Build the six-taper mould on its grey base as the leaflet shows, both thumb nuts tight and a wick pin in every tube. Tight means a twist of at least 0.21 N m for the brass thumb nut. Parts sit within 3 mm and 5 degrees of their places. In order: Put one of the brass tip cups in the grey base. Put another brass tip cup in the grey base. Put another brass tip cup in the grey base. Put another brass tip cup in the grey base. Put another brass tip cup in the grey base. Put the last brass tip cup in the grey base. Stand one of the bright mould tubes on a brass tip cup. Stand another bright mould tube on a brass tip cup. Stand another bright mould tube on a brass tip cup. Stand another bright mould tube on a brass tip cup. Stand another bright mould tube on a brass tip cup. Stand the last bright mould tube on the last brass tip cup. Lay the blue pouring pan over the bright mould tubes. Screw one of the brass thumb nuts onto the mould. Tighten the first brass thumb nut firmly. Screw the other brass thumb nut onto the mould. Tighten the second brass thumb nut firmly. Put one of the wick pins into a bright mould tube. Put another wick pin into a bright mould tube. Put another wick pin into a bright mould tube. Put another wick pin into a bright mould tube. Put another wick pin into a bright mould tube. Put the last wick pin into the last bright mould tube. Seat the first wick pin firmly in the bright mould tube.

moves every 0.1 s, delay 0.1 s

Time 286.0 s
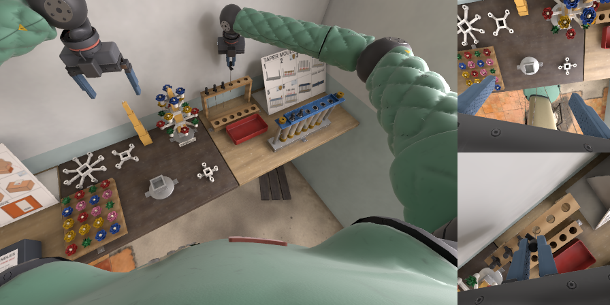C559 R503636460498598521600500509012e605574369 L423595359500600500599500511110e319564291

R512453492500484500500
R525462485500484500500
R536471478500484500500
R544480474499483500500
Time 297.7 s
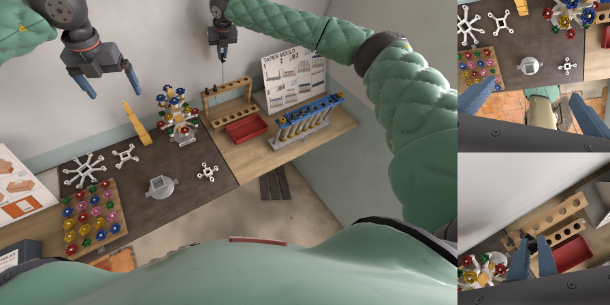C559 R496624454496598521598499521012e605572369 L423595359500600500599500511110e320564291

R545477483500485500500e537493487
R551485481499484500500e540498483
R552489481499484500500e540497481
R552493480500484500500e540498478
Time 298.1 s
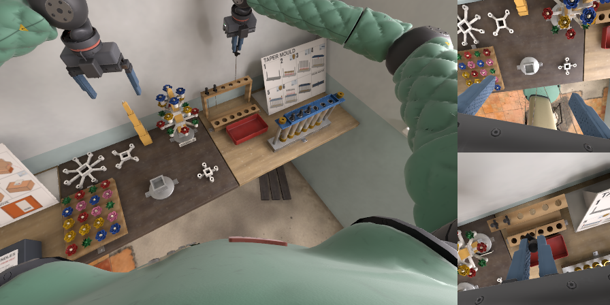C559 R516615446491598519589499545012e624569361 L423594359500600500599500511110e319564291

R552494480500484500500e542498475
R551495480499484500500e538499475
R552495479499484500500e537498473
R552495479500484500500e536497472
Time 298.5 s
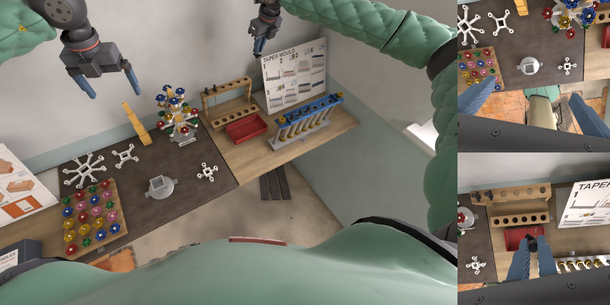C559 R535613439487598517578499563012e644567349 L422595359500600500599500511110e319564291

R551494479500484500500
R552494479500484500500
R552494478500484500500
R552494478499484500500
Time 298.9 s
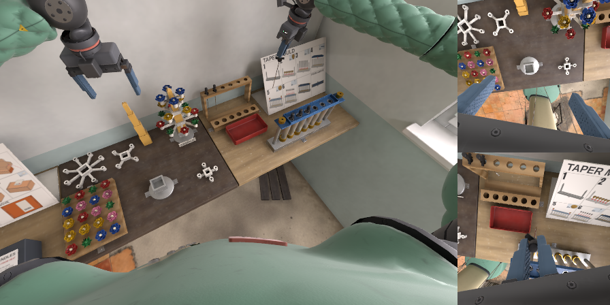C559 R559611430483598513559499581012e660565334 L422595359500600500599500511110e319564291

R551494478499484500500
R550495478500484499500e524492470
R550497478500484499500e522492471
R551500478500484500500e521494469
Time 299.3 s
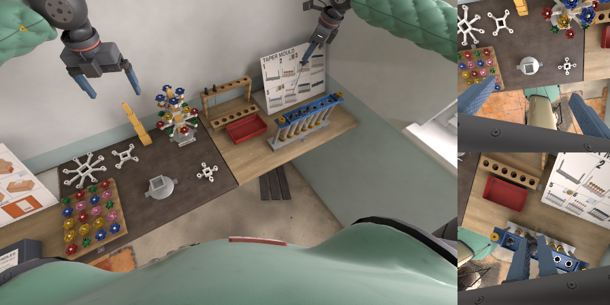C559 R580610421481598509538499592012e672561318 L422595359500600500599500511110e318564291

R547505478500485500500e518497471
R538512482500486500500
R528519487500488500500
R512518493500493500500
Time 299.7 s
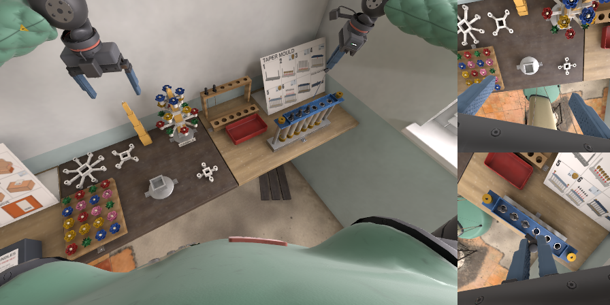C559 R596614415479598505521499598012e679560306 L422594360500600500599500511110e318564292

R504513497500497499500
R499506499500499499500
hold
hold
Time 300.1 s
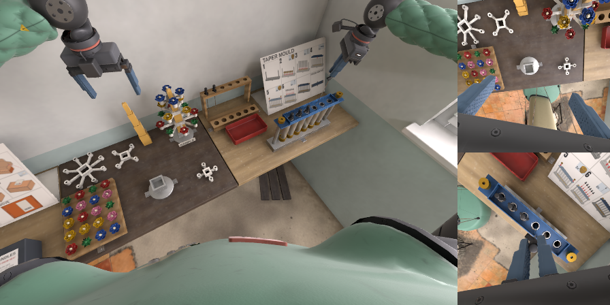C559 R598619413480598504516500599012e679561305 L422595360500600500599500511110e318564291

hold
hold
R499504498
R498513497
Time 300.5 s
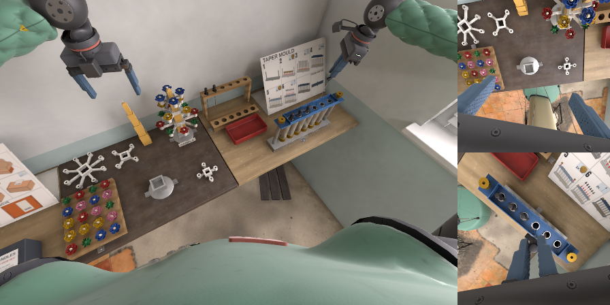C559 R598619413480598504516499599012e680561305 L422595359500600500599500511110e318564292

R498526498
R498537498
R499544499
R499547498e493513510
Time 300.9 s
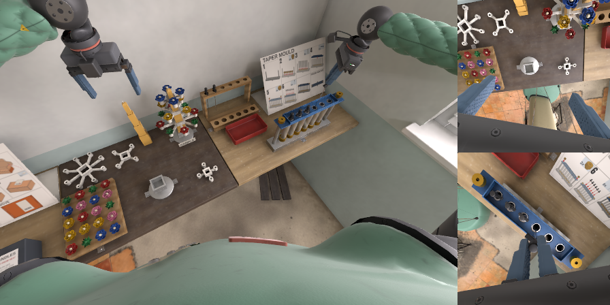C559 R598635413479598504516500599012e679565305 L422595360500600500599500511110e318564292

R499543498
R499537499
R499528498
R499520498
